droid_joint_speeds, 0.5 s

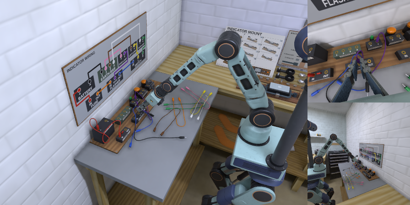R joints -7 29 -7 115 13 -2 -8, 644 -3 84, 62 -4 -78, -5 -100 1, 11. Torso joints 340. Base. Camera 147 967 1009, 31 -71 -63, -92 -40 0

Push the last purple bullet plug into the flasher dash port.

[-0.04, 0.03, -0.03, 0.01, 0.01, -0.05, 0.01, 1.00, 0.000, 0.000, 0.000, 0.000]
